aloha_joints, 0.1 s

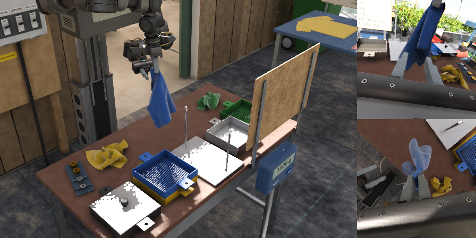R joints 103 5 -105 112 -69 4 137, 431 -13 342, 4 8 -100, 87 -50 0, 10. L joints -4 25 -90 125 70 -8 -11, 315 60 238, 93 -35 -14, -35 -94 0, 36. Torso joints 927. Base. Camera 1512 -998 1049, -58 60 -55, 72 70 1
[-0.066, 0.436, -1.563, 2.183, 1.224, -0.142, -0.191, 0.33, 1.801, 0.079, -1.827, 1.954, -1.204, 0.067, 2.390, 0.09, 0.927, 0.000, 0.000, 0.000]

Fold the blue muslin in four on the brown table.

[-0.120, 0.365, -1.512, 2.160, 1.245, -0.118, -0.243, 0.33, 1.799, 0.078, -1.821, 1.961, -1.217, 0.057, 2.502, 0.05, 0.927, 0.000, 0.000, -0.001]
